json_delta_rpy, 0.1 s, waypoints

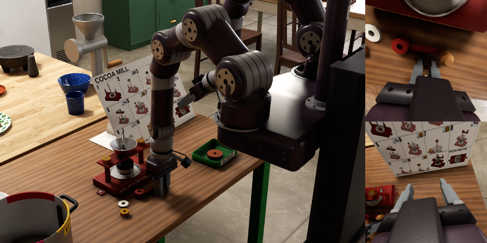R 508 -168 1047, 71 3 -70, 4 -100 0, 70. L 380 121 874, 1 1 -100, 0 -100 -1, 20. Base. Camera -499 1088 1786, 57 -69 -45, -77 -64 0

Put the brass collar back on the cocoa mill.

{"right": {"position": {"x": -0.1, "y": -0.8, "z": -0.1}}, "left": {"position": {"x": 0.0, "y": 0.0, "z": 15.0}, "grip": 0.13}, "base": {"forward": -0.1, "left": 0.1, "turn_left": 0.0}}
